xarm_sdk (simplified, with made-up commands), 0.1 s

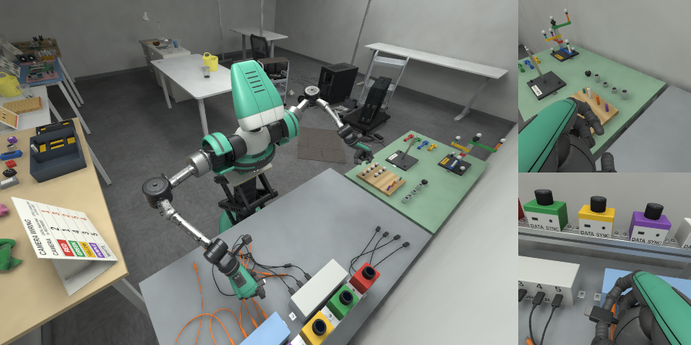R 578 -350 932, 8 49 -87, 98 -19 -1, 6, tips 18 32 107, 19 60 109, 6 45 62, -10 44 56, -22 42 50. L 441 469 991, 44 -20 -88, -42 -91 -1, 14, tips 17 -27 107, 17 -68 108, 6 -43 74, -10 -40 66, -21 -39 59. Base. Camera 800 -547 1748, -58 46 -68, 61 79 2
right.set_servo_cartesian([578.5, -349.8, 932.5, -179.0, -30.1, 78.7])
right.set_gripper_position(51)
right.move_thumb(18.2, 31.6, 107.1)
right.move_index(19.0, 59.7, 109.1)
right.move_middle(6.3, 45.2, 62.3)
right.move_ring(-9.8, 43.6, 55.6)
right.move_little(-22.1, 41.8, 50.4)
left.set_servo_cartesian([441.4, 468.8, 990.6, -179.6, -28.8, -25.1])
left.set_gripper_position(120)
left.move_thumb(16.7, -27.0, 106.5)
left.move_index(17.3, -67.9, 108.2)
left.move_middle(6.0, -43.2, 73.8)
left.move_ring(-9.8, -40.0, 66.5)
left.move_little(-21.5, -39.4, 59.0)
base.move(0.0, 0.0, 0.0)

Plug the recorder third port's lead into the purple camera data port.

right.set_servo_cartesian([577.4, -348.6, 933.7, -179.1, -30.0, 78.8])
right.set_gripper_position(0)
right.move_thumb(19.1, 42.7, 102.0)
right.move_index(20.2, 47.6, 102.1)
right.move_middle(6.3, 45.2, 62.7)
right.move_ring(-9.9, 43.8, 55.3)
right.move_little(-21.8, 41.8, 50.4)
left.set_servo_cartesian([440.1, 470.3, 990.4, -179.7, -28.9, -25.1])
left.set_gripper_position(119)
left.move_thumb(16.8, -27.1, 106.5)
left.move_index(17.1, -68.1, 108.2)
left.move_middle(6.0, -43.2, 74.0)
left.move_ring(-9.8, -39.9, 66.4)
left.move_little(-21.5, -39.4, 58.8)
base.move(16.4, -16.9, 0.0)
